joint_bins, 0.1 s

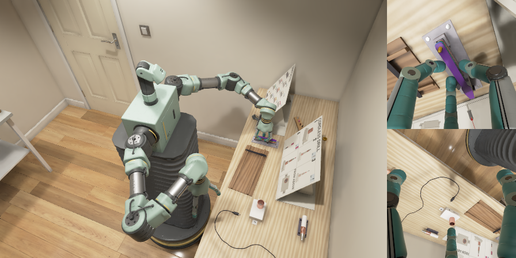R joints 100 67 -82 133 -119 124 114, 343 -302 1067, 0 0 -100, 0 100 0, 142, tips 0 -82 147, 71 41 147, -71 41 147. L joints 72 43 -85 79 -131 97 94, 557 301 843, 0 0 -100, 6 100 0, 24, tips 0 22 147, 16 -10 147, -16 -10 146. Torso joints 394. Base. Camera 560 -822 2101, -26 63 -73, 95 30 -8

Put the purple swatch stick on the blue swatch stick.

128 128 128 128 128 128 128 255 128 128 128 128 128 128 128 128 128 128 128 128 128 128 128 128 51 128 128 128 128 128 128 128 128 128 128 128 128 128
